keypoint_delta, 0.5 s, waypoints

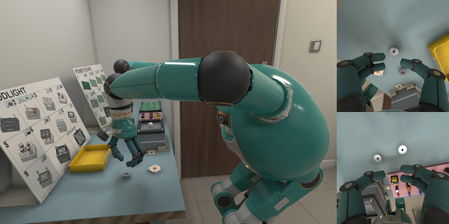R -213 282 899, 0 100 0, 8 0 100, 29, tips 0 -24 130, 12 22 130, -12 22 131. L -139 312 527, 0 100 0, -82 0 58, 29, tips 0 24 130, 12 -23 130, -12 -23 130. Base. Camera 365, -1 28 96, 100 3 0

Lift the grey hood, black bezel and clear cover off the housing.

R583461412467501525543499477t500500500i500500500m500501500 L541439506528500524470500476t500500500i500500500m500499500 B500500500
